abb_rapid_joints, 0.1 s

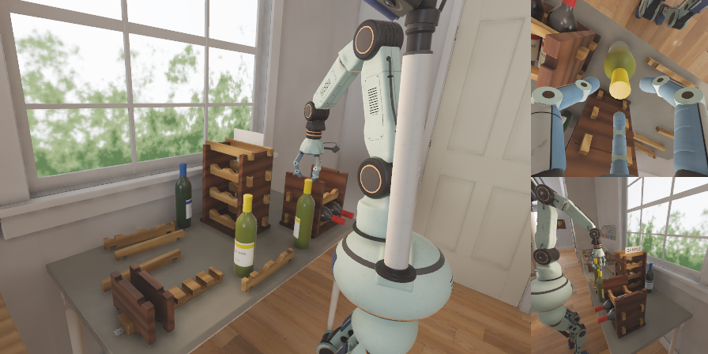R joints 39 5 126 5 45 -118, 272 -225 322, -1 0 -100, 26 97 0, 58, tips 0 -37 147, 32 19 146, -32 18 147. Torso joints 303. Base. Camera -43 894 663, 39 -87 -30, -90 -43 7
MoveAbsJ [39.4,4.8,126.4,5.0,44.7,-117.8], vmax, fine, tool0;
g_MoveTo 57.6;
Set_thumb [0.0,-37.0,146.6];
Set_index [31.8,18.8,146.4];
Set_middle [-31.8,18.1,146.8];
Set_torso [302.7];
Set_base [0.0,0.0,0.0];

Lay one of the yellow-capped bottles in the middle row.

MoveAbsJ [39.4,5.0,126.4,5.0,44.6,-117.9], vmax, fine, tool0;
g_MoveTo 51.3;
Set_thumb [0.0,-32.0,146.6];
Set_index [27.8,16.8,146.4];
Set_middle [-27.8,16.0,146.8];
Set_base [-0.1,-0.1,0.0];
